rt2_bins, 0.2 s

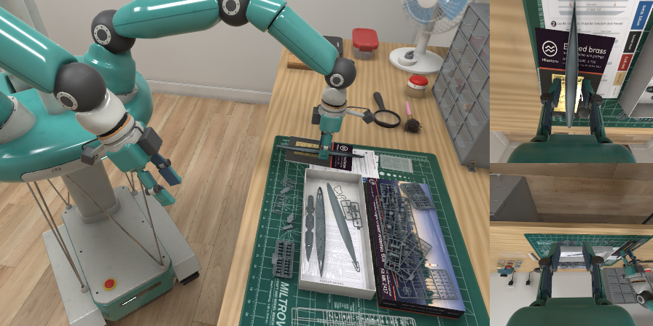R 539 108 924, 28 34 -90, -76 64 0, 40. L 507 571 771, 0 0 -100, 71 -71 0, 36. Camera 978 -24 1402, -60 41 -69, 57 82 0

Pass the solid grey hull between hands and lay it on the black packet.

0 128 128 128 128 128 128 149 128 128 135 128 128 128 158
